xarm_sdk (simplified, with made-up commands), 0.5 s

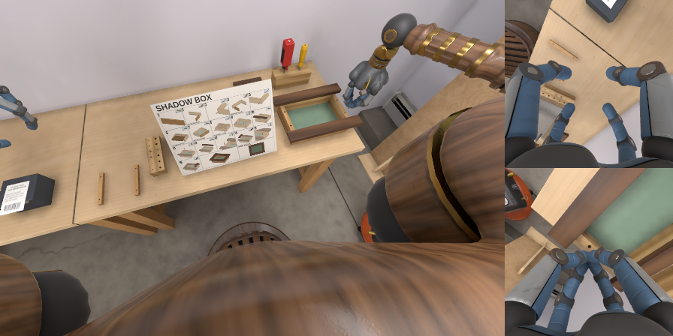R 553 -578 130, 0 0 -100, 100 1 0, 2, tips 0 -11 178, 11 -1 179, 0 11 179, -11 0 179. L 596 560 304, 0 0 -100, 16 99 0, 85, tips 0 53 179, 53 0 179, 1 -52 178, -52 0 178. Base. Camera 94 -16 743, 41 -11 -91, -26 -97 0
right.set_servo_cartesian([553.3, -578.2, 129.8, -179.9, 0.1, 90.8])
right.set_gripper_position(10)
right.move_thumb(0.0, -11.2, 178.3)
right.move_index(10.8, -0.6, 178.7)
right.move_middle(0.1, 10.8, 178.8)
right.move_ring(-11.1, -0.5, 178.6)
left.set_servo_cartesian([595.6, 559.5, 304.2, -180.0, -0.1, 170.8])
left.set_gripper_position(371)
left.move_thumb(0.0, 52.6, 178.5)
left.move_index(52.7, 0.0, 178.6)
left.move_middle(0.6, -52.2, 178.3)
left.move_ring(-52.4, 0.1, 178.1)
base.move(0.0, 0.0, 0.0)

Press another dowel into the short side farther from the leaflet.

right.set_servo_cartesian([554.7, -576.1, 103.3, -179.9, 0.1, 90.8])
right.set_gripper_position(0)
right.move_thumb(0.0, -3.4, 174.0)
right.move_index(-0.3, -0.5, 172.5)
right.move_middle(-0.1, -2.1, 171.4)
right.move_ring(-0.1, -0.4, 172.6)
left.set_servo_cartesian([595.7, 559.4, 304.2, -179.9, -0.1, 170.8])
left.move_thumb(0.0, 52.7, 178.5)
left.move_index(53.1, -0.4, 178.6)
left.move_middle(1.2, -52.3, 178.2)
left.move_ring(-52.2, 0.0, 178.1)
base.move(0.1, 0.1, 0.0)
